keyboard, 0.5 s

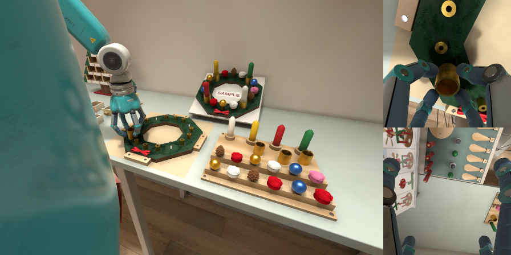R 512 -93 -59, 0 100 0, -55 0 83, 126, tips 0 -73 123, 72 0 123, 0 72 123, -72 0 123. L -194 275 443, -1 100 0, 69 0 72, 34, tips 0 24 123, 23 0 123, 0 -24 123, -23 0 123. Base. Head 57 31. Camera 314, 0 51 86, 100 0 0

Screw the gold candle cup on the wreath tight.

L> q58
